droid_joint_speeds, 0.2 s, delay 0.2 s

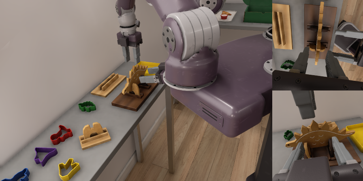R joints -36 44 76 59 4 -74 0, 466 85 111, 82 51 -25, 53 -85 0, 71. L joints -8 54 -4 94 0 37 125, 516 122 181, -1 0 -100, -89 -45 1, 42. Torso joints 871. Base. Camera -337 531 630, 76 -36 -54, -49 -87 -10

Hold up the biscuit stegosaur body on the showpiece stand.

[0.00, 0.00, 0.00, 0.00, 0.00, 0.00, 0.00, 0.25, 0.01, 0.02, 0.00, -0.02, 0.04, 0.02, 0.00, 0.55, 0.000, 0.000, 0.000, 0.00]
